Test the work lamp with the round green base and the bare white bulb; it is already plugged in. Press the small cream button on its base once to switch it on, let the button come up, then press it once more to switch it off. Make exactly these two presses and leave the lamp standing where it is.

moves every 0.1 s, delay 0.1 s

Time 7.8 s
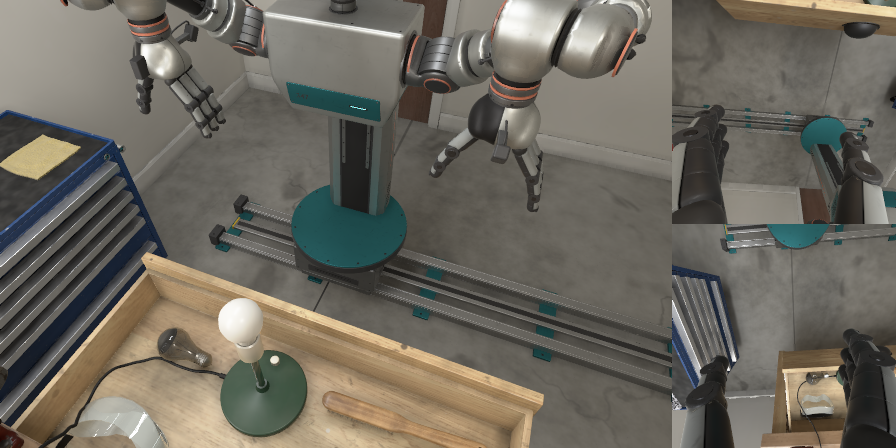C548 R423619425500600500593500462126t500425645i523574647m500574647r477574647e386576498 L551619378500600500407500538126t500576645i523426647m500426647r477426647e606585436

hold
B500503505
B500511519
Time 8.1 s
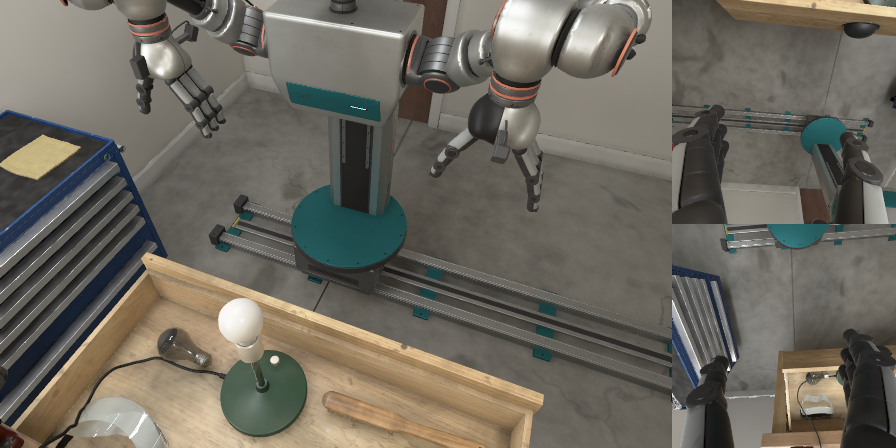C548 R423619425500600500593500462126t500425645i523574647m500574647r477574647e386576498 L552619378500600500407500538126t500576645i523426647m500426647r477426647e606585436

B500522537
B501531552
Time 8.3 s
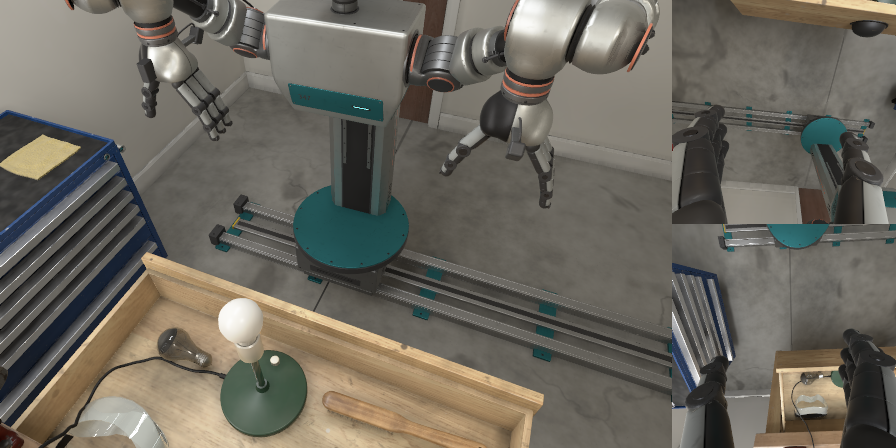C548 R429619421501600500594499466126t500425645i523574647m500574647r477574647e388576495 L559618379501600500406501534126t500576645i523426647m500426647r477426647e610585437

B503535560
B504536561
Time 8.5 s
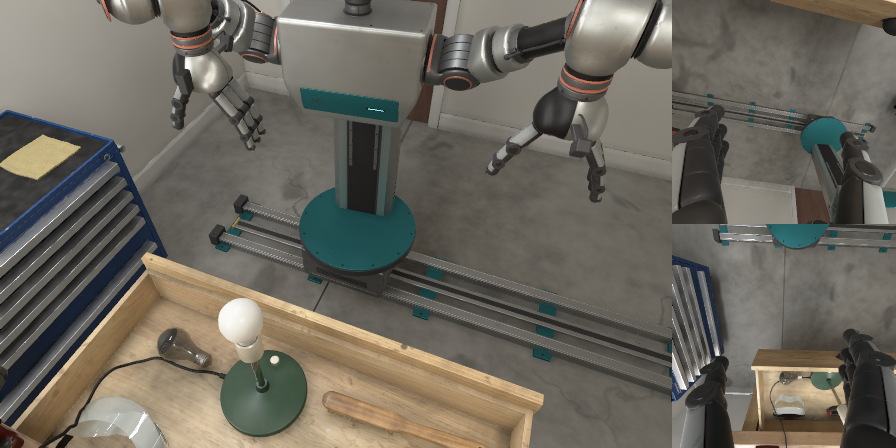C548 R447619412500600500597500474126t500425645i523574647m500574647r477574647e398576483 L581619381500600500403500526126t500576645i523426647m500426647r477426647e623585443

B505532556
B506525545
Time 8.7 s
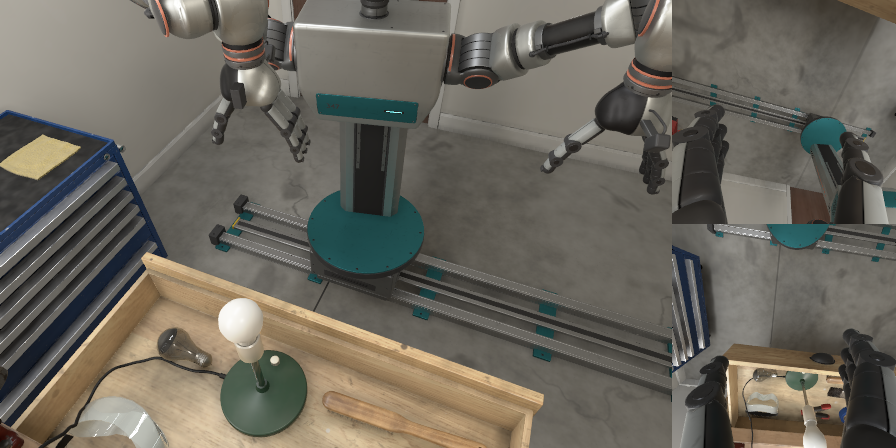C548 R466619403500600500599500483126t500425645i523574647m500574647r477574647e411576469 L602619384500600500401500517126t500576645i523426647m500426647r477426647e639586451

B504516529
B501506511
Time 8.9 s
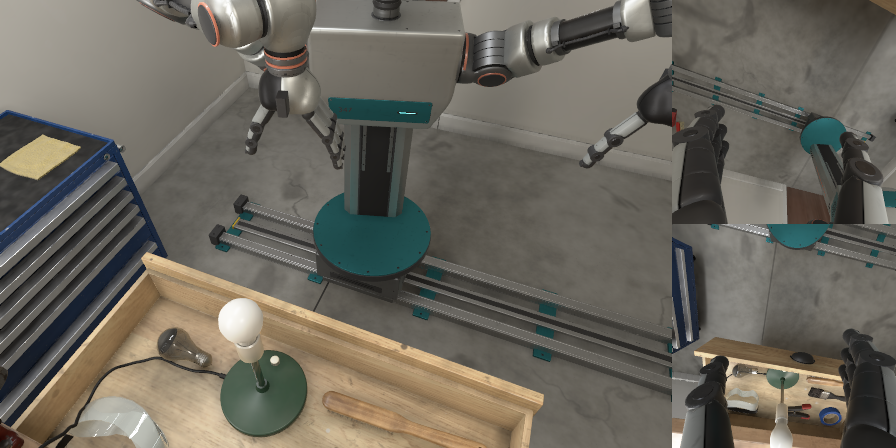C548 R480619397499600500599501489126t500425645i523574647m500574647r477574647e422576459 L617619388499600500401499511126t500576645i523426647m500426647r477426647e650586458

hold
hold
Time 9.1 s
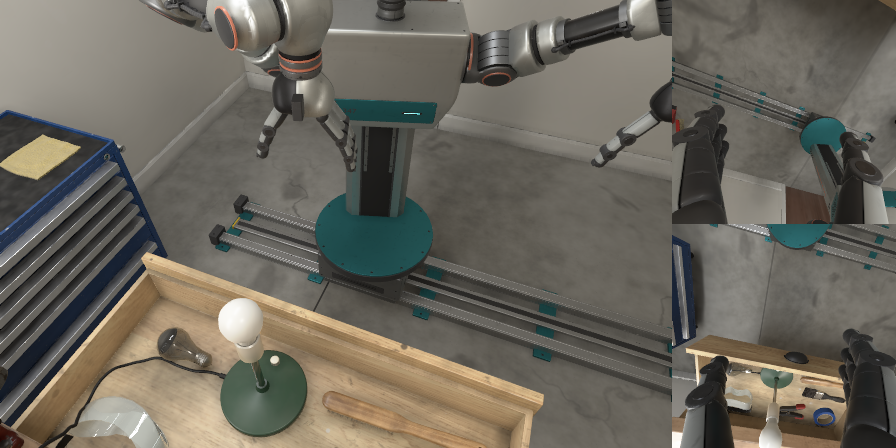C548 R482619397499600500600501490126t500425645i523574647m500574647r477574647e425576456 L619619388499600500400499510126t500576645i523426647m500426647r477426647e654586460

hold
hold
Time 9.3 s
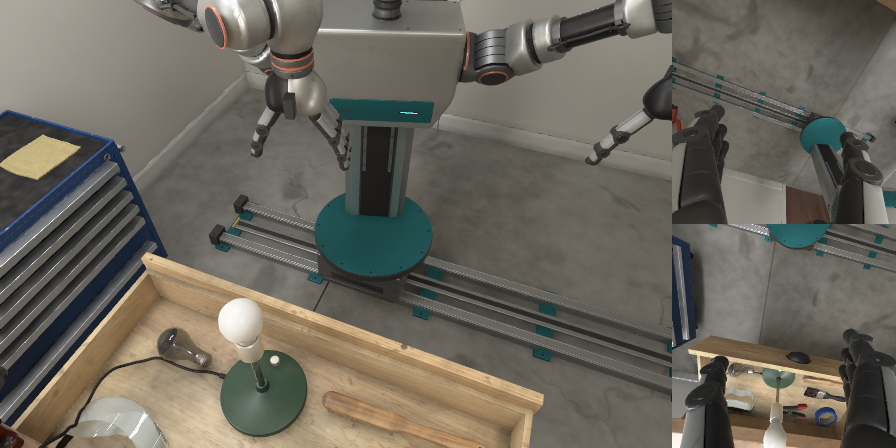C548 R480619397500600500599500490126t500425645i523574647m500574647r477574647e424576456 L617619388500600500401500510126t500576645i523426647m500426647r477426647e653585459

hold
hold
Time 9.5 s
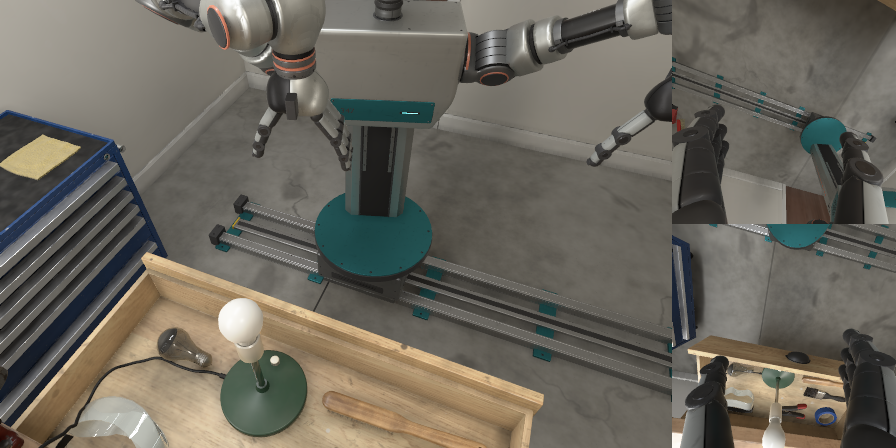C548 R481619397500600500599500490126t500425645i523574647m500574647r477574647e424576457 L618619388500600500400500510126t500576645i523426647m500426647r477426647e653585459

hold
hold
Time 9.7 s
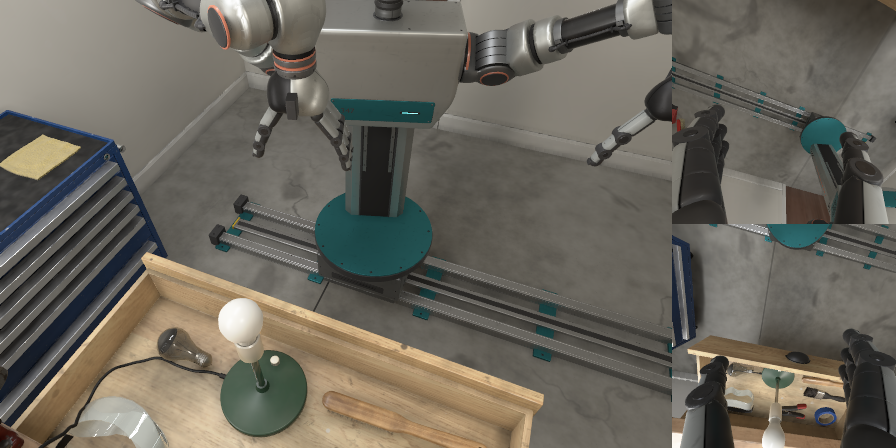C548 R481619397500600500599500490126t500425645i523574647m500574647r477574647e424576456 L617619388500600500400500510126t500576645i523426647m500426647r477426647e653585460

hold
Rt500501501i500499500m500499500r500499500
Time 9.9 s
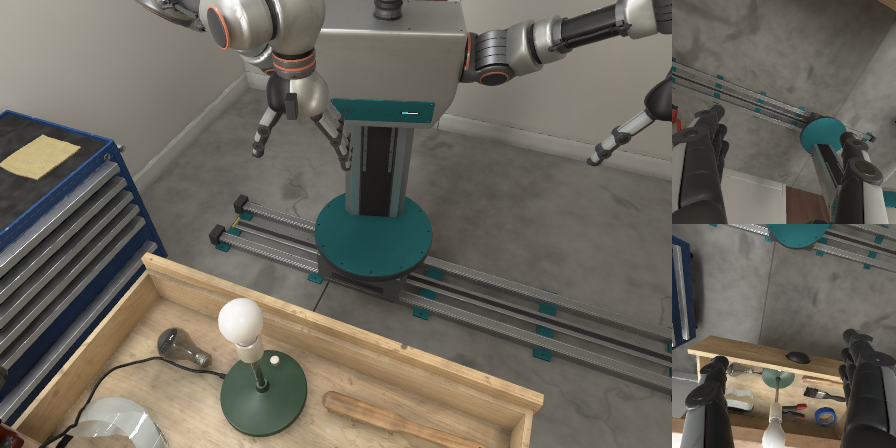C548 R481619397500600500599500490126t500425645i523574647m500574647r477574647e424576456 L618619388500600500400500510126t500576645i523426647m500426647r477426647e653585459

Rt500515506i500492504m500492504r500492504
Rt500550511i500470509m500470509r500470509
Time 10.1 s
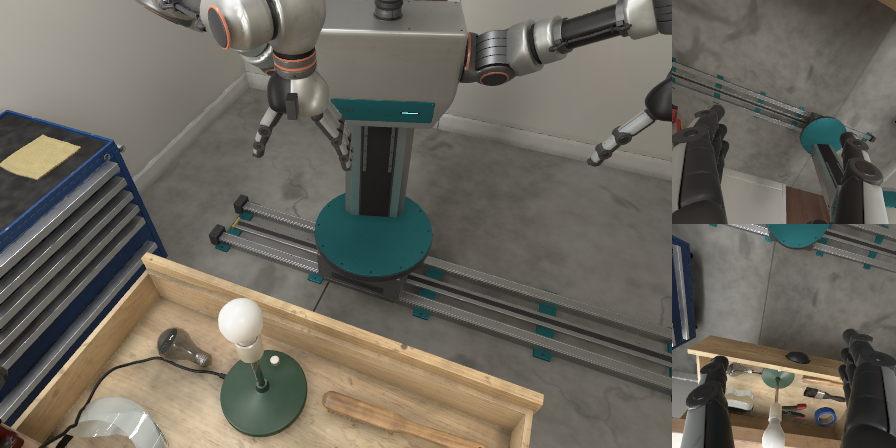C548 R481619397500600500599500490126t500425645i523573647m500573647r477573647e424576456 L618619388500600500400500510126t500576645i523426647m500426647r477426647e653585459

Rt500581502i500448509m500448509r500448509
Rt500599480i500447505m500447505r500447505
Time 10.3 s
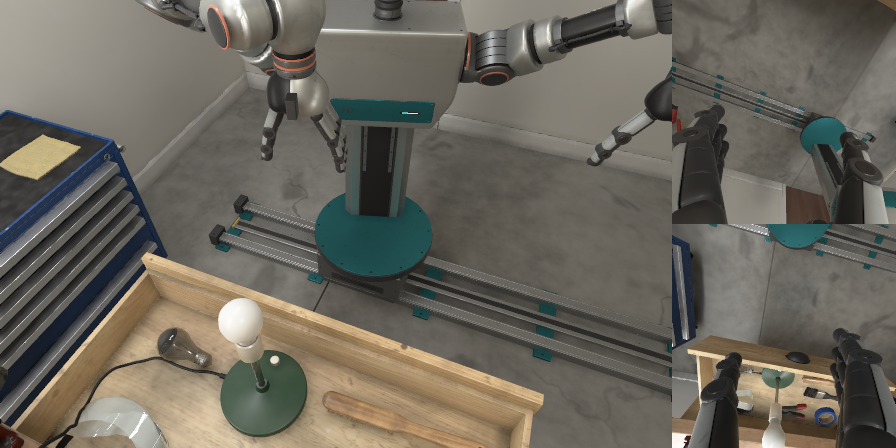C548 R481619397500600500599500490090t500449654i523557653m500557653r477557653e424576456 L618619388500600500400500510126t500576645i523426647m500426647r477426647e653585459

Rt500575476i500465501m500465501r500465501
Ri500484499m500484499r500484499
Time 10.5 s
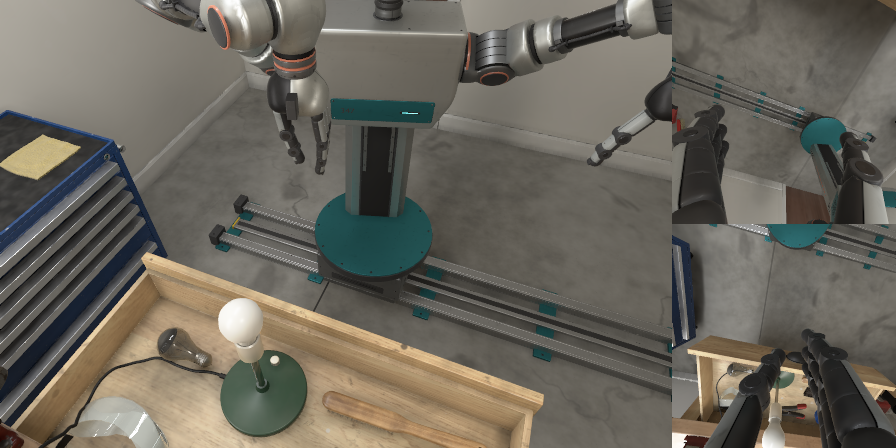C548 R481619397500600500600500490000t500507649i523523657m500523657r477523657e424576456 L618619388500600500400500510126t500576645i523426647m500426647r477426647e653585459

Rt500517490m500494499
Rt500511492i500494496m500481495r500494496
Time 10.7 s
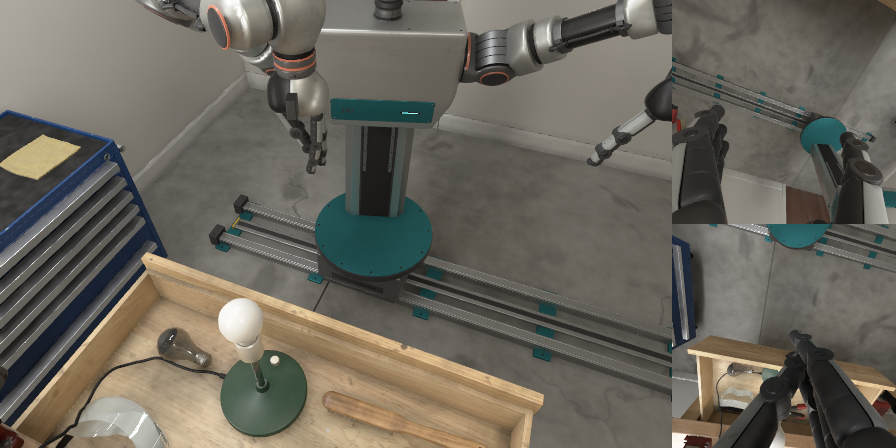C548 R481619397500600500599500490000t500520644i523514656m500531658r477514656e424576456 L618619388500600500400500510126t500576645i523426647m500426647r477426647e653585459

Rt500497499i500492483m500476483r500492483
Rt500487500i500496465m500479464r500496465
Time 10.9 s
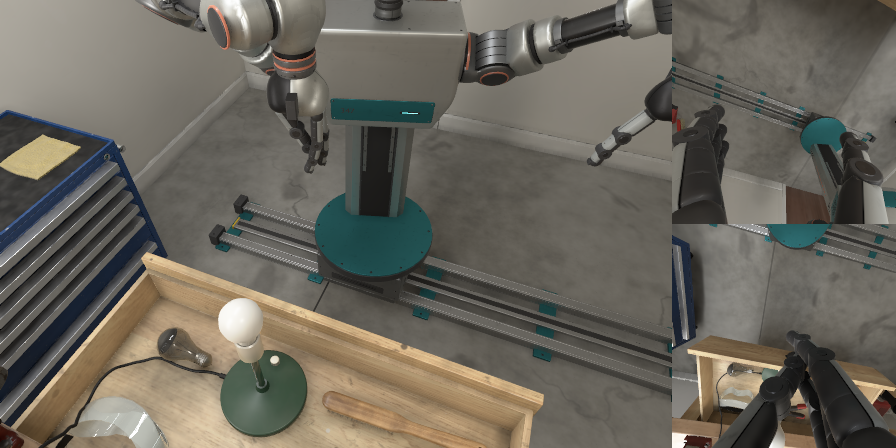C548 R481619397500600500599500490000t500519644i523509654m500529657r477509654e424576456 L618619388500600500400500510126t500576645i523426647m500426647r477426647e653585459

Rt500480501i500503459m500485456r500503459
Rt500481502i500507473m500486465r500507473
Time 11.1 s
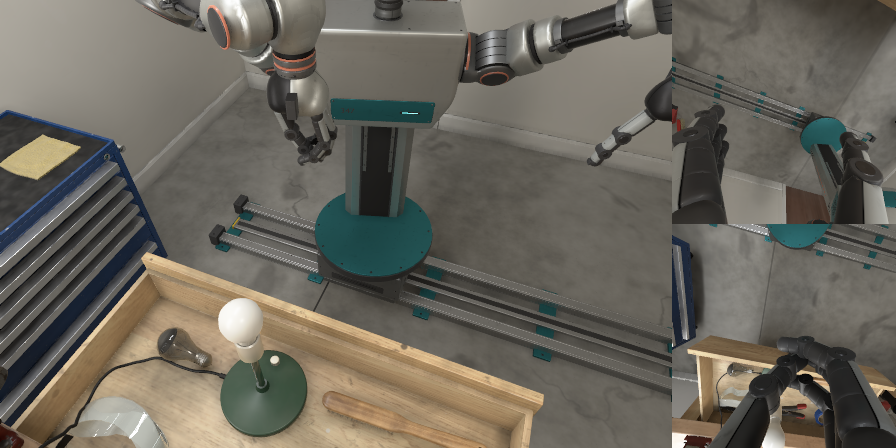C548 R481619397500600500599500490000t500518640i523502630m500528644r477502630e424576456 L618619388500600500400500510126t500576645i523426647m500426647r477426647e653585459

Rt500485502i500507489m500490475r500507489
Ri500505497m500500492r500505497
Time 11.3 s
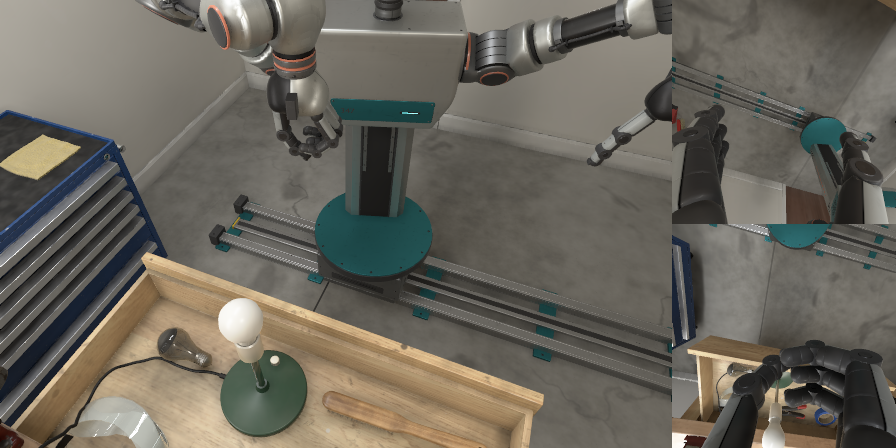C548 R481619397500600500600500490000t500503644i523508612m500513616r477508612e424576456 L618619388500600500400500510126t500576645i523426647m500426647r477426647e653585459

Rt500497500i500503497m500500496r500503497
R499501498t500499501m500499497
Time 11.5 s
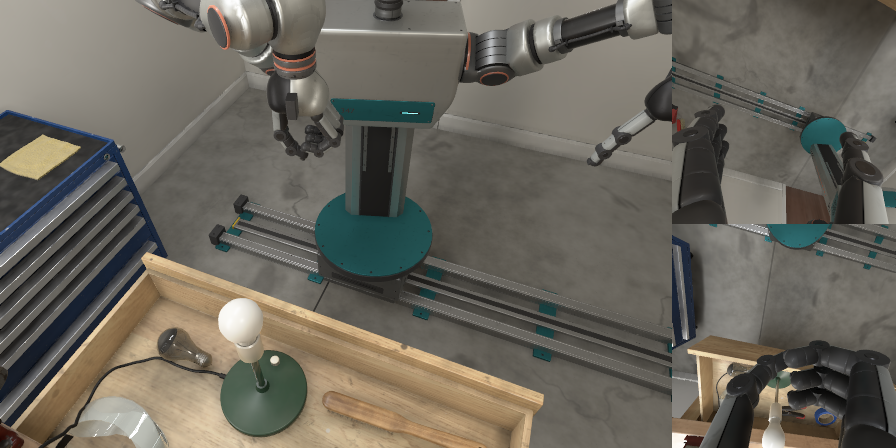C548 R481619397500600500599500490000t500499644i523510611m500514611r477510611e424576456 L618619388500600500400500510126t500576645i523426647m500426647r477426647e653585459

R498505491499502500500
R496509483499504500500t500501501i500500499m500499499r500500499
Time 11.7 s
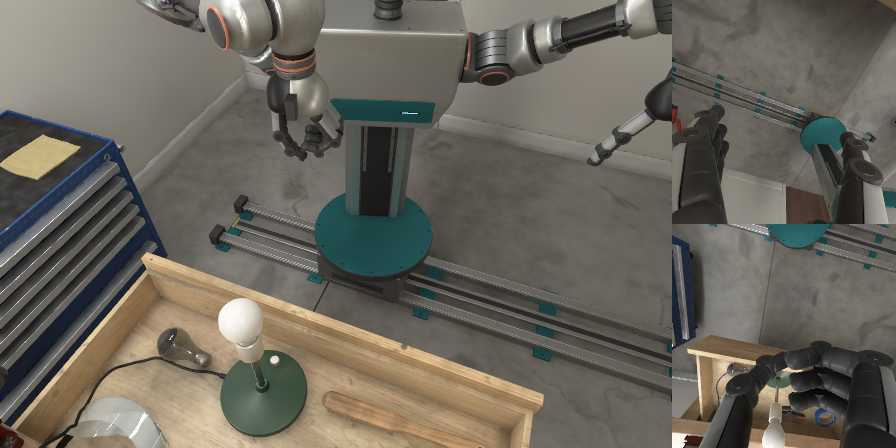C548 R480619396500600500599500490000t500498644i523511609m500513609r477511609e424577456 L618619388500600500400500510126t500576645i523426647m500426647r477426647e653585459

R493515475498506500500
R492520470497508500500m500499500
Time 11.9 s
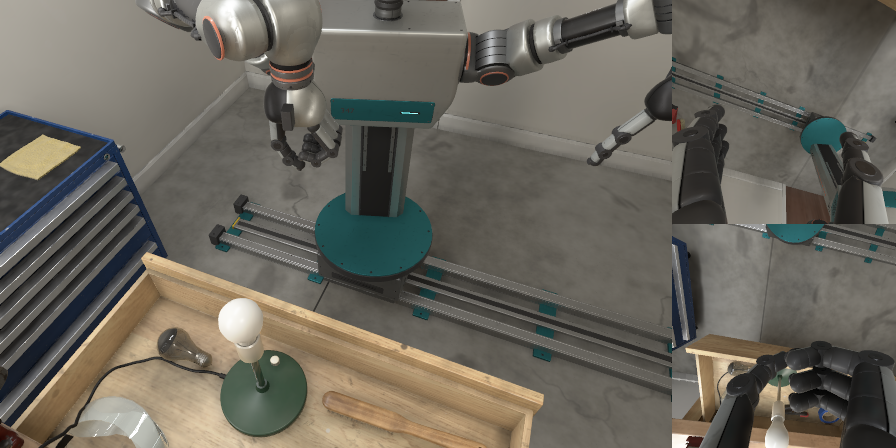C548 R479622392500600499599500486000t500499645i523511608m500513609r477511608e425578455 L618619388500600500400500510126t500576645i523426647m500426647r477426647e653585459

R491524466496510500500t500501500m500499499
R490527464495512500500
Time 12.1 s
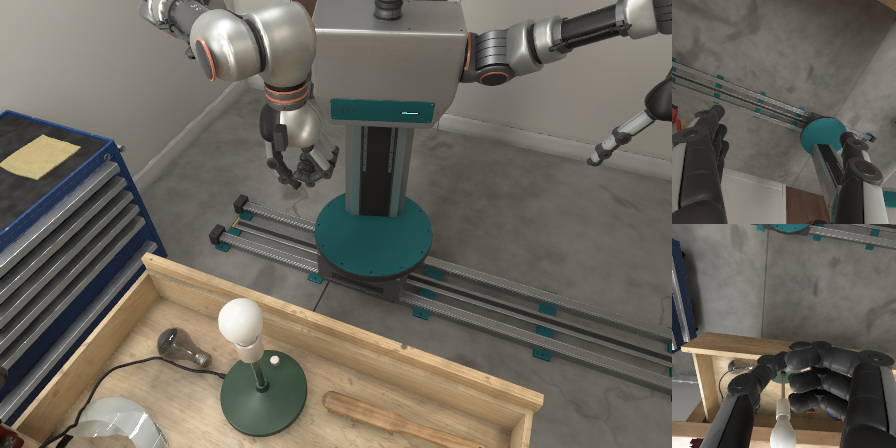C548 R477627385500600497598499479000t500499645i523511608m500512609r477511608e426580452 L618619388500600500400500510126t500576645i523426647m500426647r477426647e653585459

R491530464494514499500
R491532464493514500500m500499500
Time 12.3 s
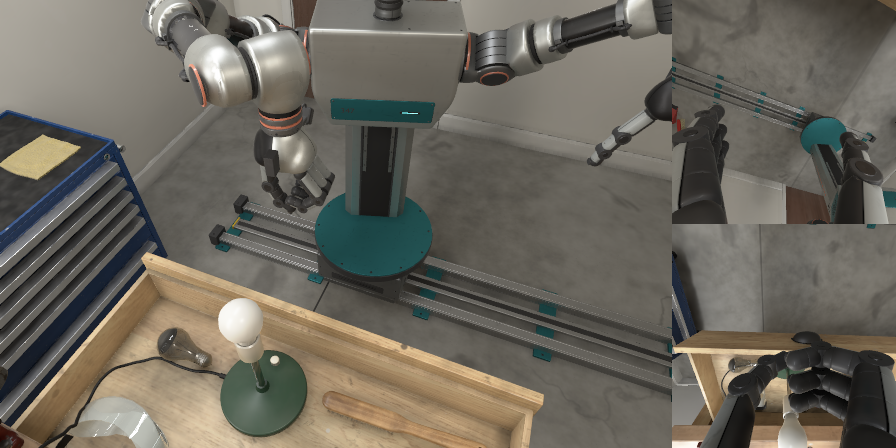C548 R475633377500600494595498470000t500500645i523511608m500512608r477511608e427584449 L618619388500600500400500510126t500576645i523426647m500426647r477426647e653585459

R491532465494514500500
R491532465494514500500
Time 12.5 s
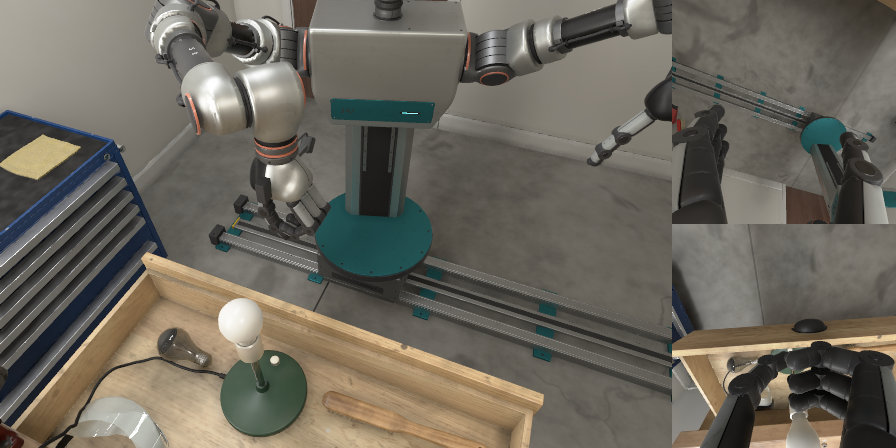C548 R473640369499599489592497460000t500500645i523511608m500511608r477511608e428587445 L618619388500600500400500510126t500576645i523426647m500426647r477426647e653585459

R491532465494513500500
R491531467494512500500
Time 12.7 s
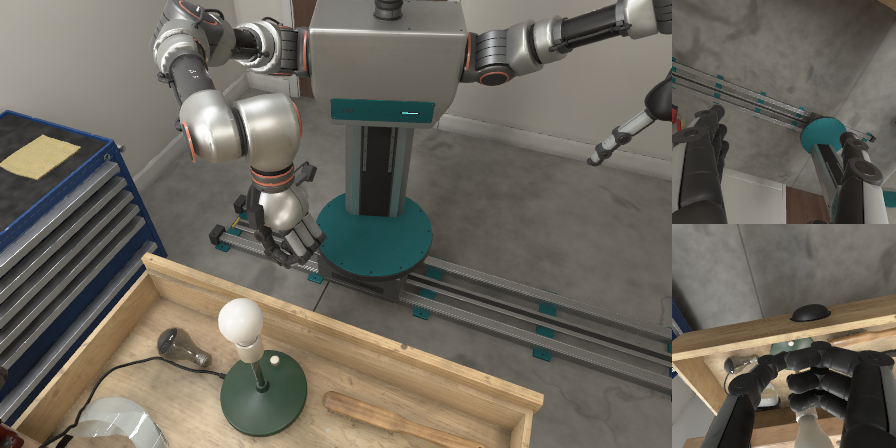C548 R471647361498599486587495451000t500500645i523511608m500511608r477511608e430592442 L618619388500600500400500510126t500576645i523426647m500426647r477426647e653585459

R491528471495510500500
R493523475496508499500
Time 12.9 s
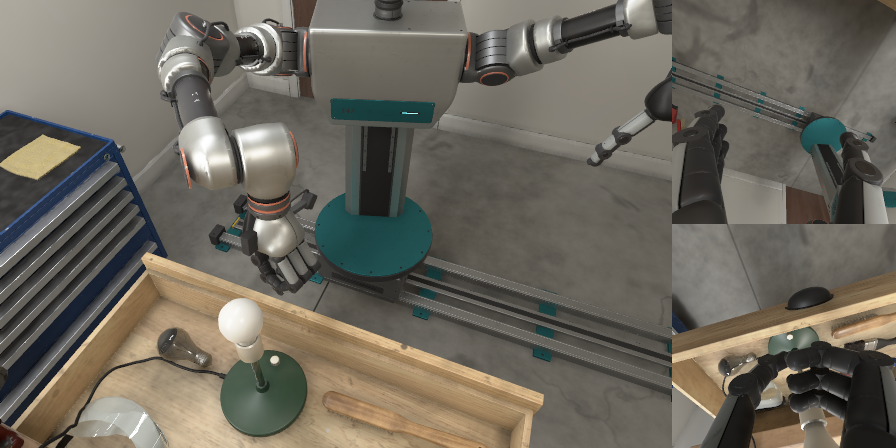C548 R469654354496598483582493443000t500500645i523511608m500511608r477511608e432596439 L618619388500600500400500510126t500576645i523426647m500426647r477426647e653585459

R495517481497506500500
R496512487498503500500
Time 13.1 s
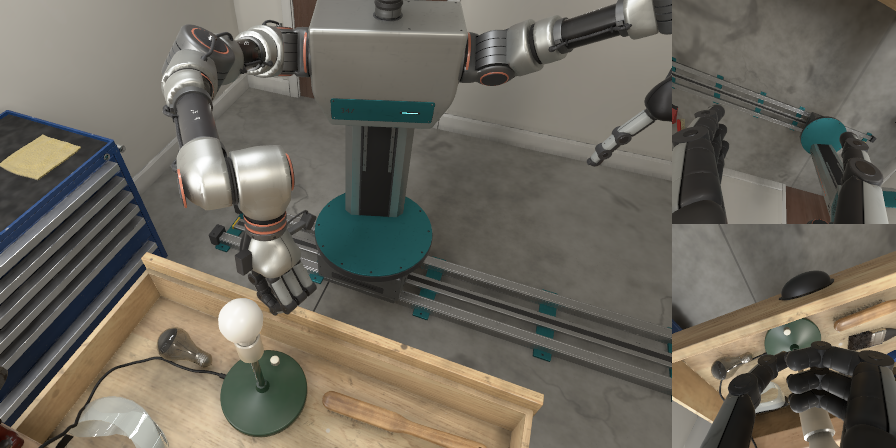C548 R467658349496598481579492439000t500500645i523511608m500511608r477511608e434600436 L618619388500600500400500510126t500576645i523426647m500426647r477426647e653585459

R498506493498501500500
hold
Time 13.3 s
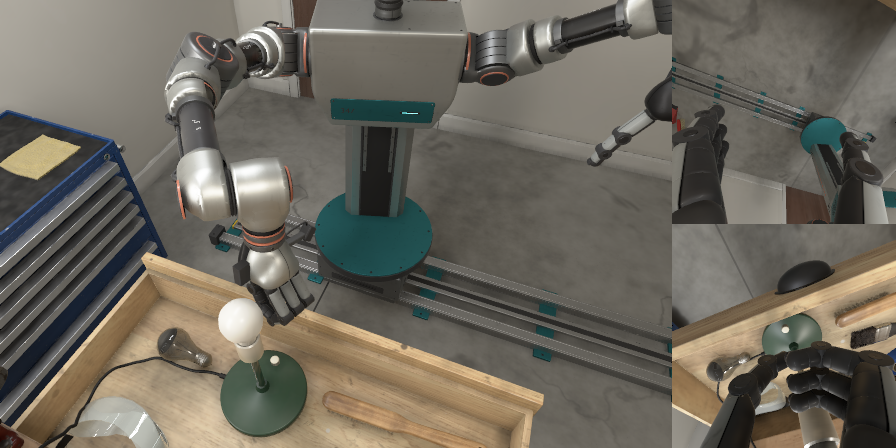C548 R467661346496598480578491438000t500500645i523511608m500511608r477511608e436603434 L618619388500600500400500510126t500576645i523426647m500426647r477426647e653585459

hold
hold
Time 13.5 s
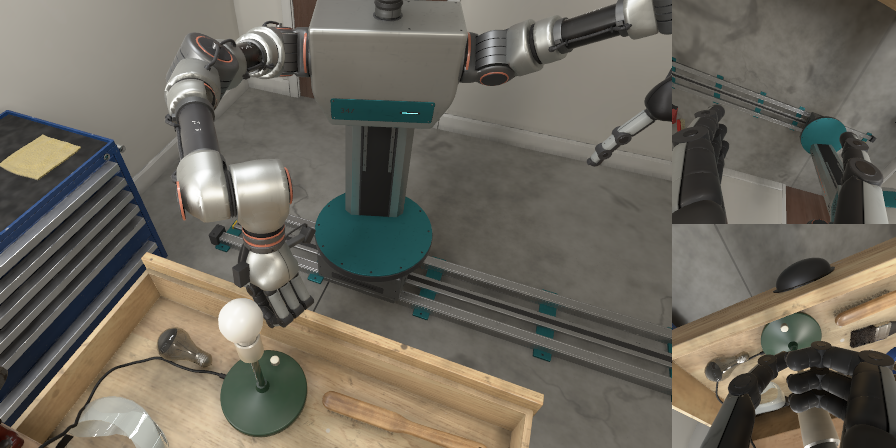C548 R467661346495598479578491438000t500500645i523511608m500511608r477511608e436603434 L618619388500600500400500510126t500576645i523426647m500426647r477426647e653585459

R500507499
R499516498
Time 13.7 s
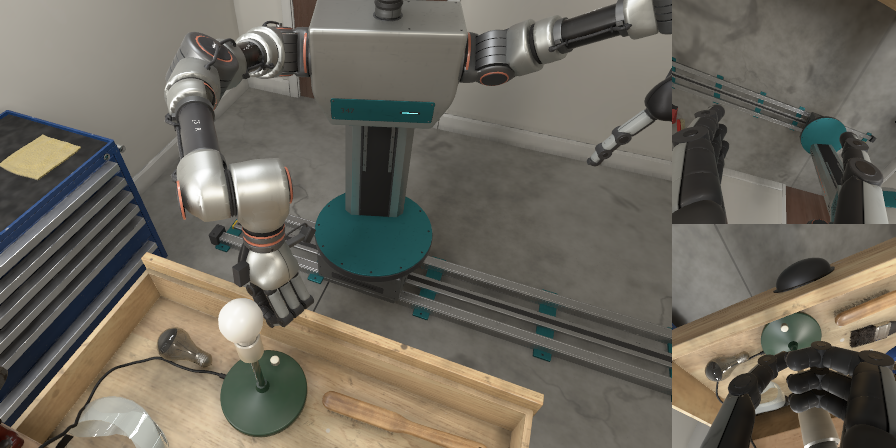C548 R467661346495598479578490438000t500500645i523511608m500511608r477511608e436603434 L618619388500600500400500510126t500576645i523426647m500426647r477426647e653585459

R499525495
R498530492
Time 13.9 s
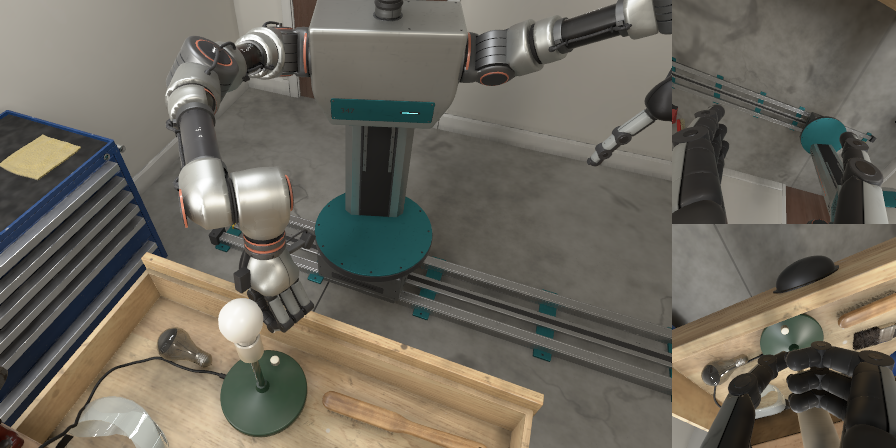C548 R467665345495598479578491438000t500500645i523511608m500511608r477511608e435605434 L618619388500600500400500510126t500576645i523426647m500426647r477426647e653585459

R498531490500501500500
R498531489
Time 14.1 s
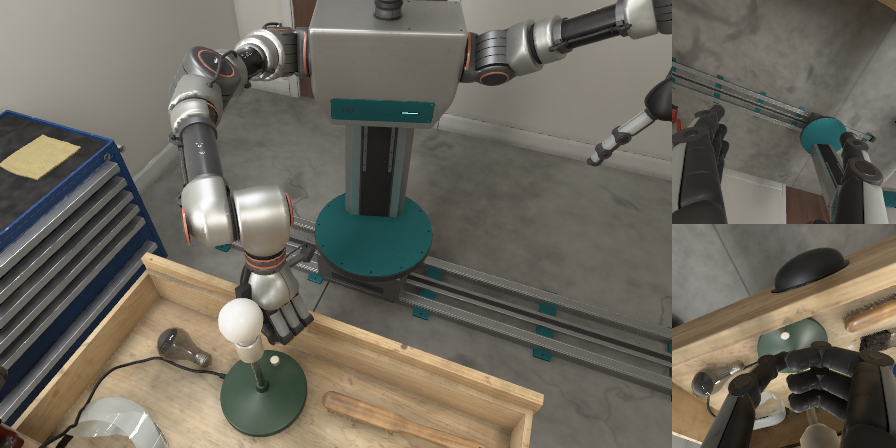C548 R466672344495598480578491438000t500500645i523511608m500511608r477511608e436609432 L618619388500600500400500510126t500576645i523426647m500426647r477426647e653585459

R499527492
R500522495
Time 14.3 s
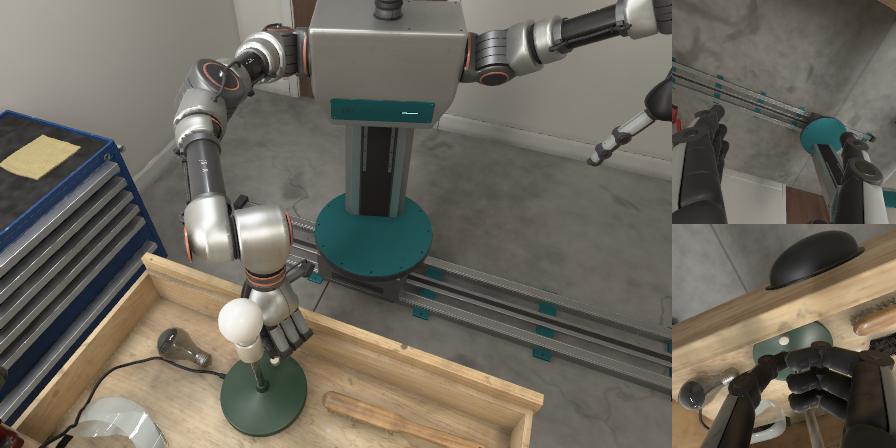C548 R466679341495598480577491437000t500500645i523511608m500511608r477511608e438613430 L618619388500600500400500510126t500576645i523426647m500426647r477426647e653585459

R500517498
R500513500
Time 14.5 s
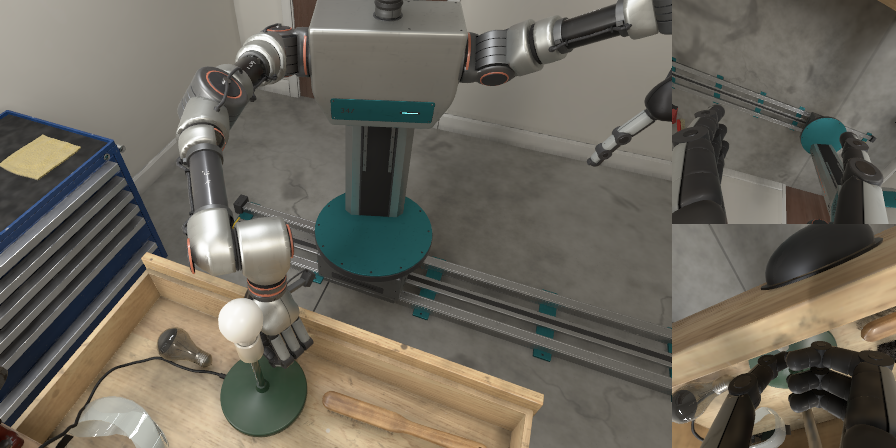C548 R466683340495598480577491437000t500500645i523511608m500511608r477511608e438617429 L618619388500600500400500510126t500576645i523426647m500426647r477426647e653585459

R499509500
R500506500e497508499
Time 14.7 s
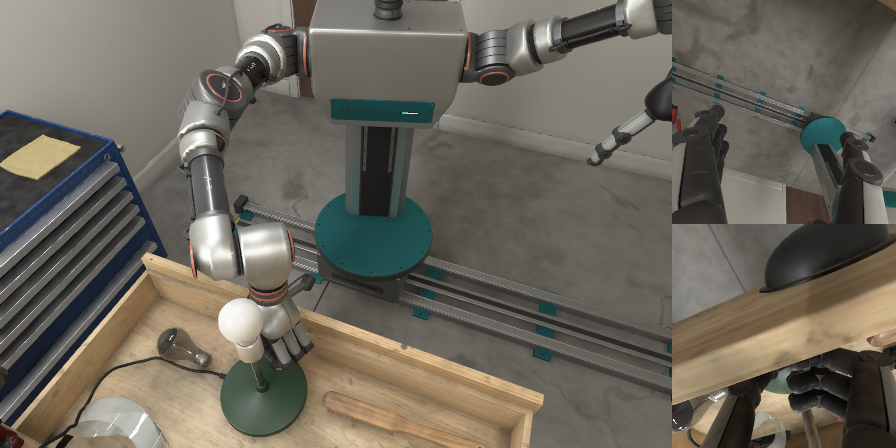C548 R466686340495598480577491437000t500500645i523511608m500511608r477511608e438618429 L618619388500600500400500510126t500576645i523426647m500426647r477426647e653585459

R500504500
Rt500499501
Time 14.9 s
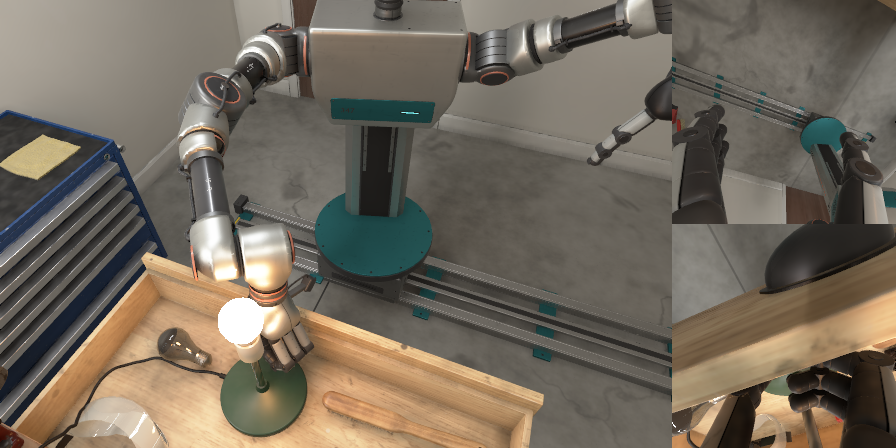C548 R466686341495598479577490437000t500501644i523511608m500511608r477511608e438619429 L618619389500600500400500510126t500576645i523426647m500426647r477426647e653585459

R500503499t500498502
hold
R500502499t500497503
R500499499t500496503
